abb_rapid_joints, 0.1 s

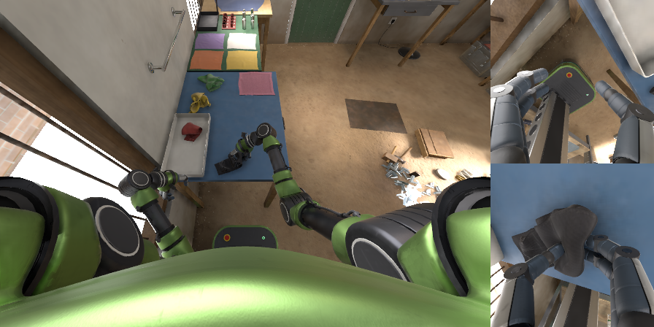R joints -15 16 81 57 -90 98, 524 36 792, -5 29 -96, 17 -94 -29, 20, tips 0 -19 144, 12 18 146, -12 18 146. L joints 36 -19 132 41 -102 112, 330 312 842, 0 0 -100, 71 -71 0, 65, tips 0 42 146, 12 -41 147, -12 -41 147. Torso joints 589. Base. Head 0 63. Camera 96 1 1575, 45 0 -89, 0 -100 0
T_ROB_R: MoveAbsJ [-15.1,15.8,81.2,56.8,-89.8,98.2], vmax, fine, tool0;
T_ROB_R: g_MoveTo 19.7;
T_ROB_R: Set_thumb [0.0,-19.0,143.9];
T_ROB_R: Set_index [11.5,17.7,145.9];
T_ROB_R: Set_middle [-11.5,17.9,145.7];
T_ROB_L: MoveAbsJ [35.6,-18.9,132.3,40.5,-101.9,112.4], vmax, fine, tool0;
T_ROB_L: g_MoveTo 65.2;
T_ROB_L: Set_thumb [0.0,41.5,145.8];
T_ROB_L: Set_index [11.5,-40.8,146.5];
T_ROB_L: Set_middle [-11.5,-40.7,146.9];
Set_torso [589.4];
Set_base [0.0,0.0,0.0];
Set_head [0.0,63.1];

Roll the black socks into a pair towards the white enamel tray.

T_ROB_R: MoveAbsJ [-17.1,17.4,83.4,49.7,-93.1,101.1], vmax, fine, tool0;
T_ROB_R: g_MoveTo 15.5;
T_ROB_R: Set_thumb [0.0,-16.3,144.0];
T_ROB_R: Set_index [11.5,16.3,145.8];
T_ROB_R: Set_middle [-11.5,16.0,145.7];
T_ROB_L: g_MoveTo 65.8;
T_ROB_L: Set_thumb [0.0,41.8,145.9];
T_ROB_L: Set_index [11.5,-41.2,146.5];
T_ROB_L: Set_middle [-11.5,-40.2,146.9];
Set_base [-0.1,0.0,0.0];
Set_head [0.1,63.0];
